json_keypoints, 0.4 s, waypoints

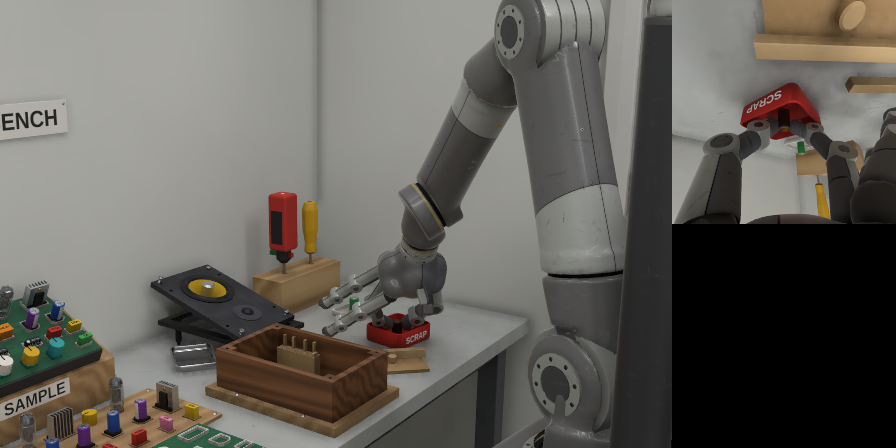R 545 -259 837, 44 -30 -85, 62 79 4, 11, tips 0 -18 176, 30 125 157, 0 16 176, -30 125 157. Base. Camera -342 869 1341, 66 -72 -23, -74 -68 1
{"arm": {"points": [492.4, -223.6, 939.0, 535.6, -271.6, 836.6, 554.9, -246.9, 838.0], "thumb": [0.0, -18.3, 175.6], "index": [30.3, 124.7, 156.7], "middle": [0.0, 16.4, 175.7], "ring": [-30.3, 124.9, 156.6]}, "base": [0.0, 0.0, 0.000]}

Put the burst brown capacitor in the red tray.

{"arm": {"points": [493.0, -223.5, 939.4, 525.6, -284.0, 836.1, 565.1, -234.5, 839.0], "thumb": [0.0, -40.1, 174.1], "index": [30.3, 123.6, 158.0], "middle": [0.0, 28.6, 173.7], "ring": [-30.3, 125.8, 156.2]}, "base": [-0.2, 0.0, 0.000]}
